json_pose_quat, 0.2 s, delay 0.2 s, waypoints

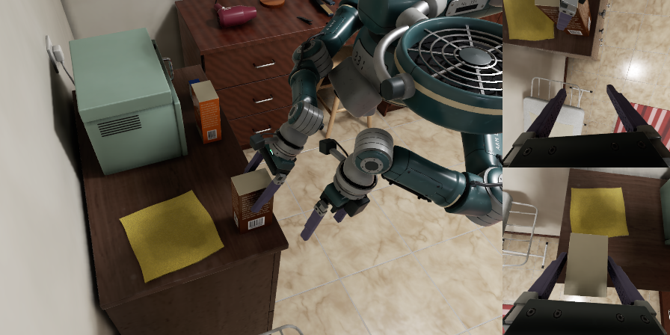R 455 106 119, 53 0 -85, 0 -100 0, 76. L 363 278 183, 18 -11 -98, -96 -25 -14, 80. Camera 660 656 873, -23 -62 -75, -94 35 1
{"right": {"position": [0.455, 0.106, 0.119], "rotation": [0.001, -0.962, -0.001, -0.274], "gripper": 0.076}, "left": {"position": [0.363, 0.278, 0.183], "rotation": [0.010, -0.783, 0.613, -0.105], "gripper": 0.080}}

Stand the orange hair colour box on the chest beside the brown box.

{"right": {"position": [0.447, 0.106, 0.160], "rotation": [0.000, -0.962, -0.002, -0.273]}}
